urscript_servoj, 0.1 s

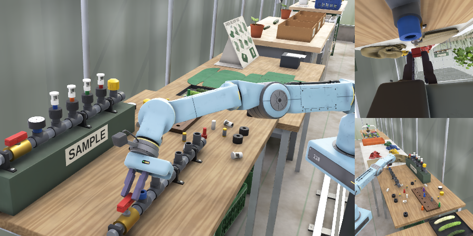R joints -1 80 20 18 2 58 111, 888 154 89, 51 53 -68, -71 70 1, 15. Torso joints 512. Base. Camera 1078 882 571, -35 -86 -37, -93 36 5
servoj([-0.0221, 1.3882, 0.3484, 0.3228, 0.0369, 1.0037, 1.9312])
rq_move(203)
set_torso([0.512])
set_base([0.000, 0.000, 0.0000])

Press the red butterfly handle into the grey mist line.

rq_move(254)
